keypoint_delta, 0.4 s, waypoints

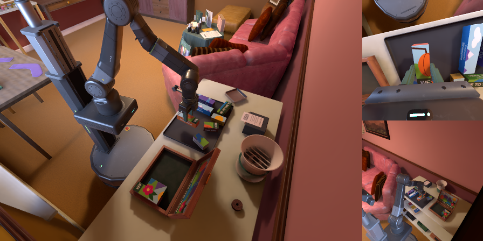R 35 677 612, 0 100 0, 57 0 82, 38. Base. Camera 768, 0 76 65, 100 0 0

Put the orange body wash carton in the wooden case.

R481483451480500541521500460 B500500500
